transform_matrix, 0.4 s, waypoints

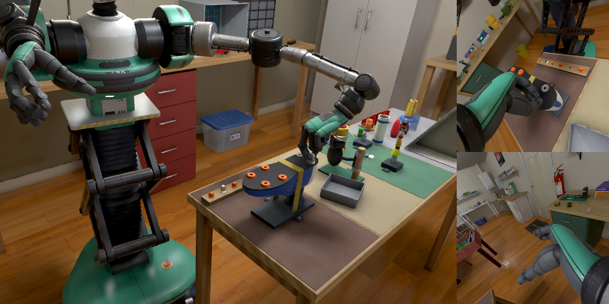R 527 -187 409, 63 56 -54, 70 -72 6, 96, tips 15 -12 123, 21 106 124, 4 106 125, -13 107 122, -28 104 102. L 527 402 170, -1 0 -100, 36 93 -1, 3, tips 22 -38 124, 24 -55 125, 6 -57 125, -10 -43 56, -22 -42 51. Base. Camera 1136 -254 614, -75 47 -46, 51 86 5
right matrix: 0.348 0.696 0.629 0.527 0.412 -0.716 0.564 -0.187 0.842 0.063 -0.536 0.409; gripper: 0.096; thumb: 0.015 -0.012 0.123; index: 0.021 0.106 0.124; middle: 0.004 0.106 0.125; ring: -0.013 0.107 0.122; little: -0.028 0.104 0.102
left matrix: -0.934 0.357 -0.008 0.527 0.357 0.934 -0.004 0.402 0.006 -0.006 -1.000 0.170; gripper: 0.003; thumb: 0.022 -0.038 0.124; index: 0.024 -0.055 0.125; middle: 0.006 -0.057 0.125; ring: -0.010 -0.043 0.056; little: -0.022 -0.042 0.051
base: 0.000 0.000 0.000

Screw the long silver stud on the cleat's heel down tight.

right matrix: 0.348 0.696 0.629 0.527 0.412 -0.716 0.564 -0.187 0.842 0.063 -0.535 0.409
left matrix: -0.948 0.317 -0.009 0.526 0.317 0.948 -0.003 0.402 0.007 -0.005 -1.000 0.191; gripper: 0.010; thumb: 0.021 -0.033 0.124; index: 0.024 -0.060 0.125; middle: 0.005 -0.062 0.125; little: -0.021 -0.041 0.051
